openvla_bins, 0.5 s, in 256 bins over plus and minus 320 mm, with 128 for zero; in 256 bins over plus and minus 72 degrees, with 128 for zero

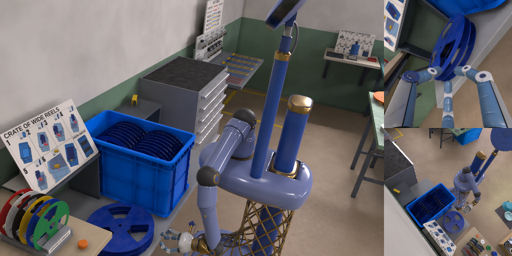R -127 511 1593, -90 -2 43, 15 91 37, 30, tips 0 -23 147, 20 12 146, -20 12 147. Base. Camera 1293, 10 -88 -47

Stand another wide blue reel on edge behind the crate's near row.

118 132 134 129 125 130 53 128 128 128 128 128 128 128 128 128 128 128 128
